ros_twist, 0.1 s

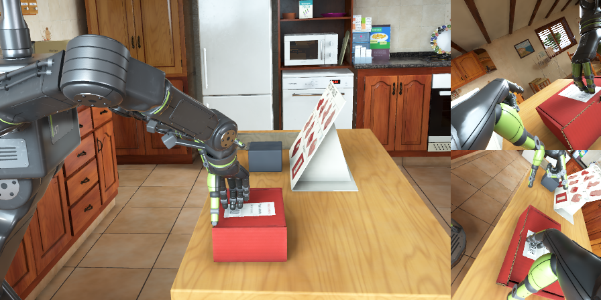R 460 -111 97, -4 -8 -100, 24 97 -9, 96, tips 15 -12 123, 22 106 124, 4 105 125, -13 107 122, -28 104 102. L 472 126 151, 51 -43 -75, -71 29 -64, 72, tips 15 12 123, 16 -106 124, 7 -43 74, -10 -40 66, -22 -39 60. Base. Camera 478 -1135 518, 0 96 -27, 100 -1 -4

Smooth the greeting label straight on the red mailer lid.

right_twist: {linear: {x: 0.000, y: 0.000, z: 0.000}, angular: {x: 0.00, y: 0.00, z: 0.00}}
right_gripper: {position: 0.096}
right_thumb: {thumb_x: 0.000, thumb_y: 0.000, thumb_z: 0.000}
right_index: {index_x: 0.000, index_y: 0.000, index_z: 0.000}
right_middle: {middle_x: 0.000, middle_y: 0.000, middle_z: 0.000}
right_ring: {ring_x: 0.000, ring_y: 0.000, ring_z: 0.000}
right_little: {little_x: 0.000, little_y: 0.000, little_z: 0.000}
left_twist: {linear: {x: 0.047, y: 0.115, z: 0.030}, angular: {x: 0.35, y: 0.31, z: -0.26}}
left_gripper: {position: 0.072}
left_thumb: {thumb_x: 0.000, thumb_y: 0.000, thumb_z: 0.000}
left_index: {index_x: 0.000, index_y: 0.000, index_z: 0.000}
left_middle: {middle_x: 0.000, middle_y: 0.000, middle_z: 0.000}
left_ring: {ring_x: 0.000, ring_y: 0.000, ring_z: 0.000}
left_little: {little_x: 0.000, little_y: 0.000, little_z: 0.000}
cmd_vel: {linear: {x: 0.000, y: 0.000}, angular: {z: 0.00}}
